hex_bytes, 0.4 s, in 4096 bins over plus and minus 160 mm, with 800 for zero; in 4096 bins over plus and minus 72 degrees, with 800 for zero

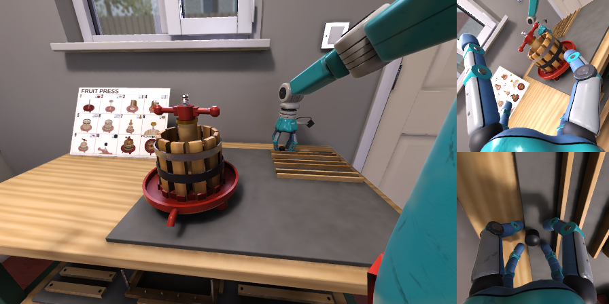R 223 272 654, -2 100 0, -82 -1 -58, 45, tips 0 -29 123, 30 0 123, 0 29 123, -30 0 123. L -282 82 163, 59 13 80, 80 8 -60, 120, tips 0 67 123, 93 0 112, 0 -66 123, -93 0 112. Base. Head -46 24. Camera 298, 0 41 91, 100 0 0

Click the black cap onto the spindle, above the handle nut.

800800800800800800C438008538007B58008008007B380085A8008018008008008008008000CC800800800800800800800800800800800800800800800800800
